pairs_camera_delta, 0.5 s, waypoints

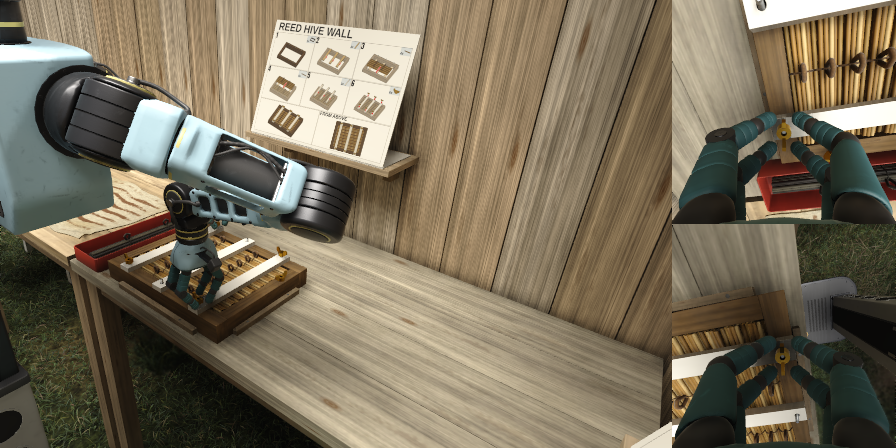R -284 147 916, -7 90 44, -71 26 -65, 15, tips 19 -16 131, 19 15 131, -19 15 130, -19 -15 131. L -330 -10 1231, -7 90 44, -70 27 -66, 15, tips 19 16 131, 19 -16 131, -19 -15 131, -19 15 131. Base. Camera 633, 7 -90 -44

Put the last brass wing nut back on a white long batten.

R: position x=+51 y=-43 z=+22 rotation rx=+2.1 ry=-26.8 rz=-13.0 grip=+1 thumb thumb_x=+0 thumb_y=+0 thumb_z=+0 index index_x=+0 index_y=+1 index_z=+0 middle middle_x=+0 middle_y=+1 middle_z=+0 ring ring_x=+0 ring_y=+0 ring_z=+0 | L: position x=-20 y=-28 z=-20 rotation rx=+2.2 ry=-28.1 rz=-13.7 grip=-1 thumb thumb_x=+0 thumb_y=+0 thumb_z=+0 index index_x=+0 index_y=+0 index_z=+0 middle middle_x=+0 middle_y=-1 middle_z=+0 ring ring_x=+0 ring_y=+0 ring_z=+0 | base forward=+0 left=+0 turn_left=+0.0
